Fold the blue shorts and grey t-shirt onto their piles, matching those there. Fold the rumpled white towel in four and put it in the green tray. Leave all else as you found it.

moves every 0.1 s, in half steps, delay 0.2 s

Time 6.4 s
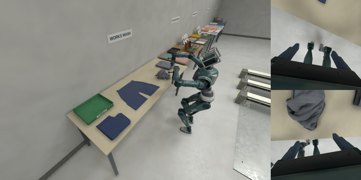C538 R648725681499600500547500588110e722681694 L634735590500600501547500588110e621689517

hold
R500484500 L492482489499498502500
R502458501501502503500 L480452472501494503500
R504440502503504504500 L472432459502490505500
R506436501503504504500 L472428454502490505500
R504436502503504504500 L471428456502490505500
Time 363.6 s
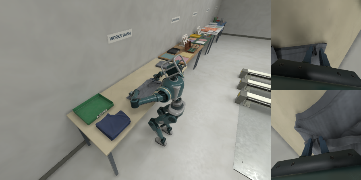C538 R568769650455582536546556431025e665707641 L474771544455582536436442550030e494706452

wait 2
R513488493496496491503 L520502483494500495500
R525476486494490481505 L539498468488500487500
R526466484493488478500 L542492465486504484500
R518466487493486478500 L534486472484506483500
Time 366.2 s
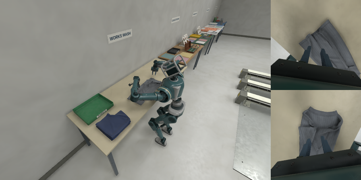C538 R568734642497600509597505476033e642695647 L499736535498600503498497600033e494687459

R486492502501490494500 L506486510496518498500
hold
R500500500500500500500
L500500500500500500500
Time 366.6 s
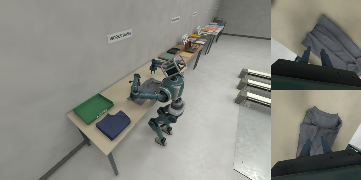C538 R565732643501600508599500485033e637693647 L500732537500600500514500599033e494684463

B500500501
B500503510
B499508526
B497513544
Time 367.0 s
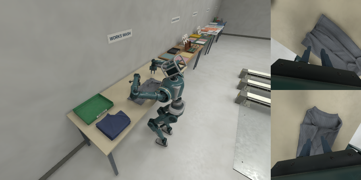C538 R565731643501600508599500485033e636693647 L500732537500600500514500599033e494684463

B496517557
B496520564
B496520564
B496518559
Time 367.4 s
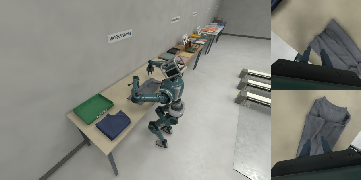C538 R548732632500600508600500496033e619693644 L497732520500600500503500600033e499684446

B497514548
B498509532
L501500503 B499504514
hold
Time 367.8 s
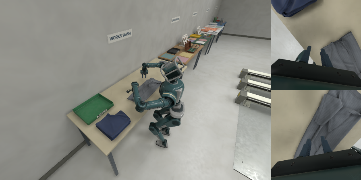C538 R526731612499600509599500514033e594693636 L495732492500600500486500599033e509685420

hold
hold
hold
hold
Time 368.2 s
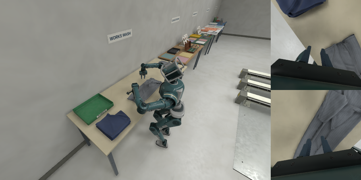C538 R524732609499600508599500516033e591693635 L495732489500600500483500599033e511685417

R487500487500496500503 L503500504500486500503
R476500472498490499500 L504500509500472500504
R469502464498488499500 L505502512500464500500
R471502465498488499500 L505502512500464500500
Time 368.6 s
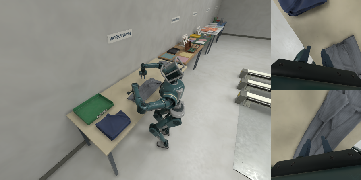C538 R522731607499600508598500518036e590693635 L496732489500600500477500597037e511684417

R470502467498488499500 L508502511500464500500
R471502465496488500503 L508502511500466500500
R471504465496488500500 L507504513500466500503
R472504466498488499500 L507504513500464500500
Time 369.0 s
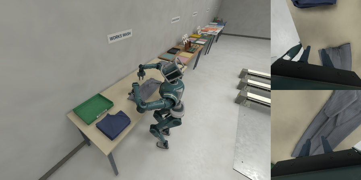C538 R515732599499600506596499528039e580693631 L497732492500600500450500586037e510683419

R472504468498488499500 L508504511500464500500
R470506467498488499500 L508504511500466500500e500488509
R471506465498488499500 L507504513500466500500
R472506466497488501503 L506504514499466502500
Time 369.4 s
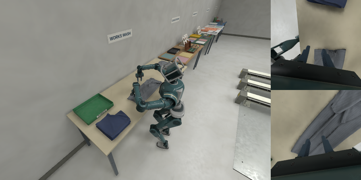C538 R509733592499600504593499536039e573693627 L499733495500600500429500570040e510682421

R472506466497488501500 L507506513499466502503
R472506466498488499504 L509506513502466501500
R472506466498488499500 L509506513502464501500
R472508466498488499505 L509506513500464500500
